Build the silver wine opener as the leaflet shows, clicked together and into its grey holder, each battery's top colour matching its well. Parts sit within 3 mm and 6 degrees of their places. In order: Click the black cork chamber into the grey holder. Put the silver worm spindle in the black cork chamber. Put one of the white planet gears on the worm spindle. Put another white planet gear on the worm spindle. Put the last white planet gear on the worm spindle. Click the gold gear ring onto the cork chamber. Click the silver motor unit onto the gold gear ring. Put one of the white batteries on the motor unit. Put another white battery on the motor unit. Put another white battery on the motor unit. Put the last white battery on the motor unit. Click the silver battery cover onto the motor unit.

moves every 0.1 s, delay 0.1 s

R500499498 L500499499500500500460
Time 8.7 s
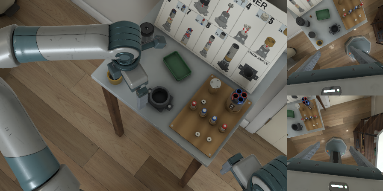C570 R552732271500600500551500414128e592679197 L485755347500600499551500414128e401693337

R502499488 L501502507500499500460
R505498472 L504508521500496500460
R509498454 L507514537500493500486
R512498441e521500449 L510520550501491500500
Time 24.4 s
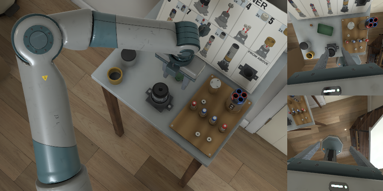C570 R558731244500600500551500414128e602680173 L521775361499600500581501442054e439683346

L567495509500504499500e567502503
L565499508500504499500e563512506
L557502507e553519508
L546503506501503499500e542522509
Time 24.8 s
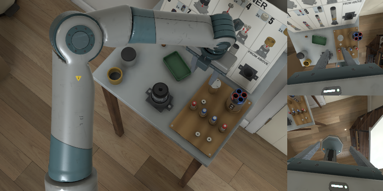C570 R558731244500600500551500414128e601680173 L541773364499600500579500438054e459681346

L532503504e529518507
L520502502
L510501500500500499500
hold
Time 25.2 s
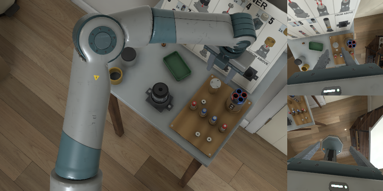C570 R558731244500600500551500414128e601680173 L552774365499600500577501437054e470686348

hold
L500499499
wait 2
L499511499
L499523499
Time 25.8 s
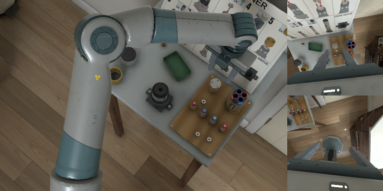C570 R558731244500600500551500414128e601680173 L552775365500600500577500437054e471687349

L499534499
L499538499
L499538498
L499536498
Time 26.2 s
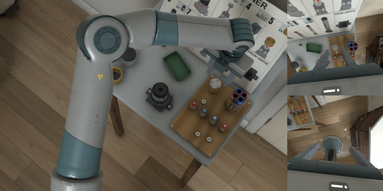C570 R558731244500600500551500414128e601680173 L552783366500600500578500437054e472690350

L499530498
L500524499
L500515498
hold
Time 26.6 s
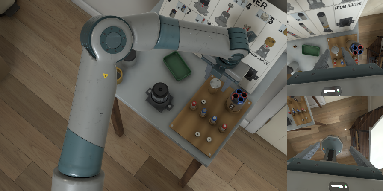C570 R558731244500600500551500414128e601680173 L552793366500600500578500437054e474694352

hold
L499500499
hold
L500499499501500500467
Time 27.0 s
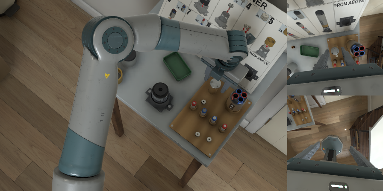C570 R558731244500600500551500414128e601680173 L552796365500600500578500437054e474695352

hold
hold
hold
hold
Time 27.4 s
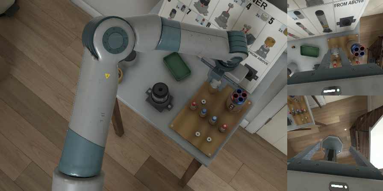C570 R558731244500600500551500414128e601680173 L552796365500600500578501437033e474695352

hold
L499487499
L499474499
L499456499
L498444498
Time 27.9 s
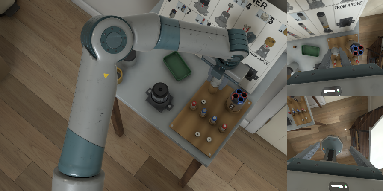C570 R558732244500600500551500414128e601680173 L552792366500600500578500437033e474694352

L495435497
L489433496
L478438495
L465447493
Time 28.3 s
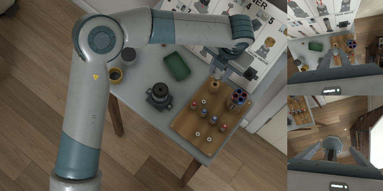C570 R558731244500600500551500414128e601680173 L551773365500600501578500437033e469687349

L450463490
L440478488499500500500
L433494487
L432506487
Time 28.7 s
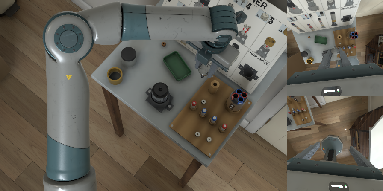C570 R558731244500600500551500414128e601680173 L536762363501600501578500437033e455683347

L435515487
L440520488
L450522489
L460521491
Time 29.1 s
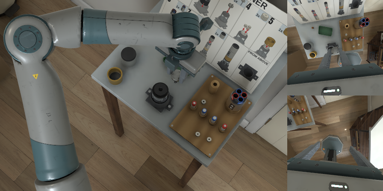C570 R558731244500600500551500414128e602680173 L517766359501600500578499437033e434689349

L473516493
L483511496
hold
hold
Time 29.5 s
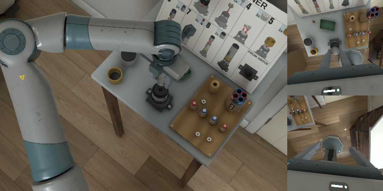C570 R558731244500600500551500414128e602680173 L508771358500600500577499437033e424696350

L499500498
hold
hold
L500508499e502507504
L500517499
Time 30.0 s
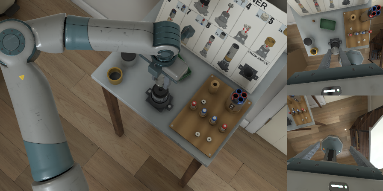C570 R558731244500600500551500414128e602680173 L508772358500600500577500437033e423697350

L500525499
L499528499
L499528498
L499527498
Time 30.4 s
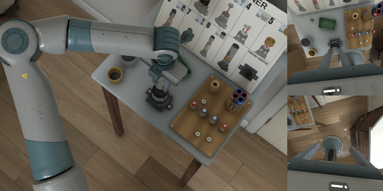C570 R558731244500600500551500414128e602680173 L508779358500600500578500437033e423700352

L499525498
L500521498
L499514499
hold
